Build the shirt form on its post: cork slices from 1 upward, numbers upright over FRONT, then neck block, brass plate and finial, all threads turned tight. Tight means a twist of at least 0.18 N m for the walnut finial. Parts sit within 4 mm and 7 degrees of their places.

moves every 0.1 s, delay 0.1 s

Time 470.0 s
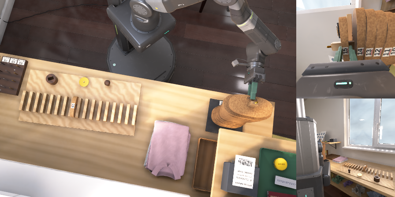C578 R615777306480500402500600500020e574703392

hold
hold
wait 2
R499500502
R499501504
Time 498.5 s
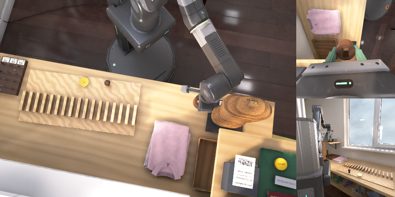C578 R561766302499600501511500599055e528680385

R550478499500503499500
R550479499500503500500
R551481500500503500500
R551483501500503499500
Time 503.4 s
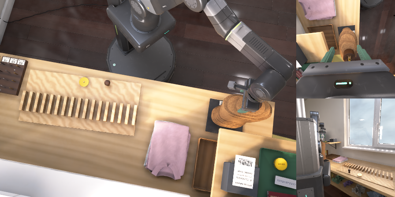C578 R594759301501600500520500598073e547690379

R448519503
R448520504
R447520506500500500500
R448522507
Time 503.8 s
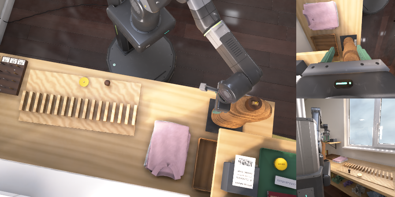C578 R572767302500600500519500598073e535683383

R449523507500499500500
R450523508
R450523509
R450524511
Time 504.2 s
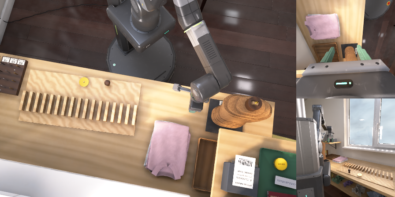C578 R550778305501600500518500598073e526680385

R450524511
R451523512500499501500
R451523513
R451524514
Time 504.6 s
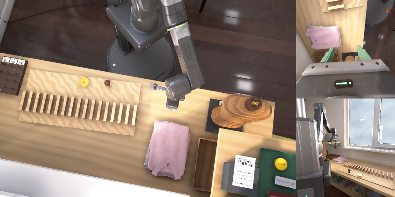C578 R528788310500600500517499598073e518678386

R451524514
R452524515
R452524516500499500500
R453524516
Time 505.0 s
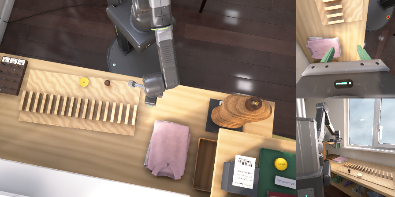C578 R507799316500600500517499599073e512678384

R453523517
R453523517
R452524518
R452524519500499501500
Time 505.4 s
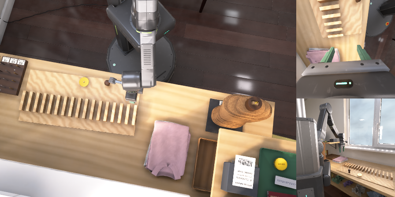C578 R486810323501600501517499599073e503679379

R453523519
R453523519
R453523520
R454523520
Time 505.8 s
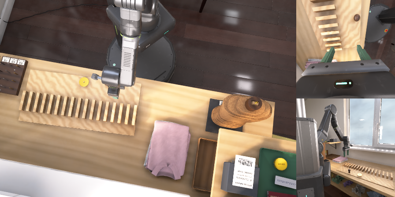C578 R465821331501600501516499599073e493683373

R454523520500499501500
R454523521
R454523521
R454523520
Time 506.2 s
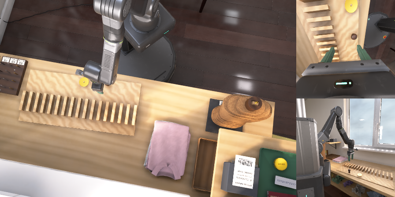C578 R445831339501600501515499599073e478689368

R454523520
R455524521500499501500
R456525520
R463526517
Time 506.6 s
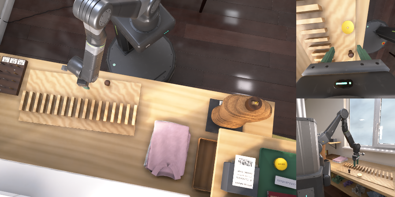C578 R425841348500600501514499599073e461697366

R472526514
R484521507
R495515502
R500508500
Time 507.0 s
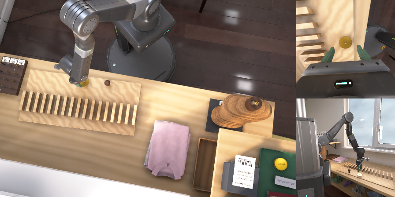C578 R414852353500600501514499599073e448707365

hold
hold
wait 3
R503499500
hold
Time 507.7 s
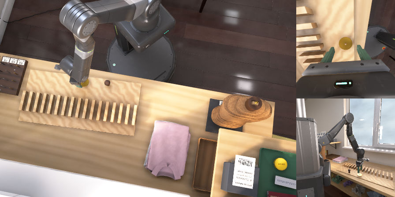C578 R415853353500600501514499599073e447708364

hold
hold
R501506500
R502513500
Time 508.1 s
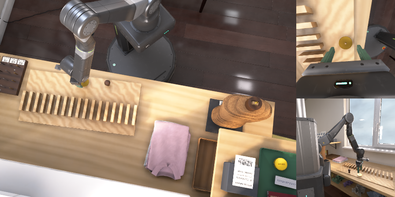C578 R415853353500600501514499599073e447708364

R502521501
R501524501
R501522501
R501516500
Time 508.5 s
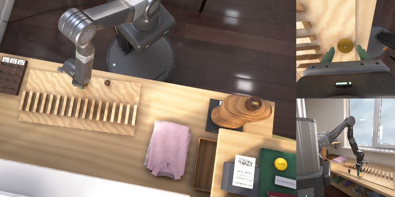C578 R415862353500600501514499599073e444715360

R501508500
R500502500
hold
R501499501500500500460
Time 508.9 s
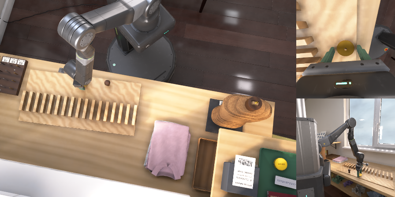C578 R415866353500600501514499599073e442719358

R501499500500500500460
R501499500500500500460
hold
R501500501499500500460
R501500501499500500490
